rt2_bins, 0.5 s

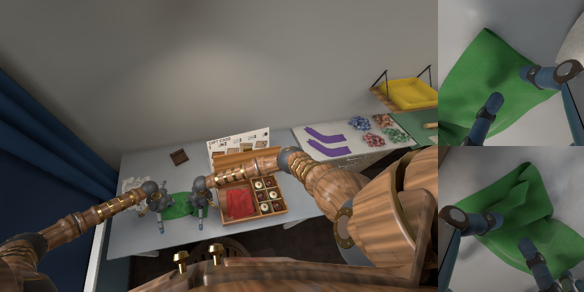R 425 46 68, 1 13 -99, 7 99 13, 35, tips 0 -28 179, 146 0 158, 0 27 179, -146 0 158. L 451 258 55, 0 2 -100, 7 100 2, 37, tips 0 28 179, 146 0 158, 0 -28 179, -146 0 157. Base. Camera 107 -12 1126, 55 -11 -83, -19 -98 0

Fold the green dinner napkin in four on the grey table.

0 92 134 128 132 128 137 209 128 128 128 128 128 128 128 128 128 128 128 128 94 123 126 128 129 137 207 128 128 128 128 128 128 128 128 128 128 128 128 128 128 128
